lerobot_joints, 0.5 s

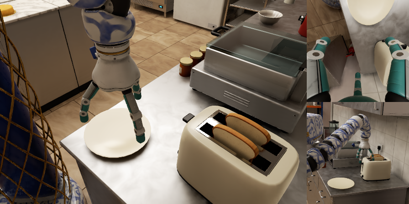R joints -66 37 -9 1 5 -38 -7, 267 618 256, 2 -1 -100, -3 100 -1, 142, tips 0 -80 147, 69 40 147, -69 40 147. Torso joints 550. Camera 641 668 606, -76 4 -65, 6 100 0
{"j1.pos": -66.3, "j2.pos": 36.8, "j3.pos": -8.5, "j4.pos": 0.8, "j5.pos": 5.4, "j6.pos": -37.7, "j7.pos": -7.4, "grip.pos": 100, "thumb_x.pos": 0.0, "thumb_y.pos": -79.6, "thumb_z.pos": 146.9, "index_x.pos": 68.5, "index_y.pos": 39.5, "index_z.pos": 147.0, "middle_x.pos": -68.5, "middle_y.pos": 39.5, "middle_z.pos": 147.0, "t1.pos": 549.8}

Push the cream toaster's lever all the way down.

{"j1.pos": -70.9, "j2.pos": 36.3, "j3.pos": -8.8, "j4.pos": 0.7, "j5.pos": -6.4, "j6.pos": -37.7, "j7.pos": -28.3, "grip.pos": 73, "thumb_x.pos": 0.0, "thumb_y.pos": -63.0, "thumb_z.pos": 146.6, "index_x.pos": 48.7, "index_y.pos": 28.3, "index_z.pos": 146.8, "middle_x.pos": -48.7, "middle_y.pos": 28.3, "middle_z.pos": 146.8, "t1.pos": 547.5}
